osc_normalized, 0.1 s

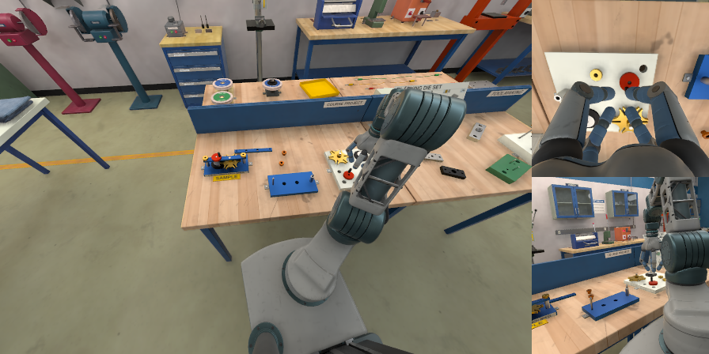R 408 -378 99, 0 0 -100, 79 61 0, 32, tips 0 -26 157, 26 0 157, 0 25 158, -26 0 157. Base. Camera 11 144 683, 58 -15 -80, -25 -97 0

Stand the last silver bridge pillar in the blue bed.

[-0.004, -0.134, -0.013, 0.007, 0.003, -0.022, 0.60, 0.000, 0.000, 0.000, 0.000, 0.000, 0.000, 0.000, 0.000, 0.000, 0.000, 0.000, 0.000, 0.000, 0.000, 0.000]
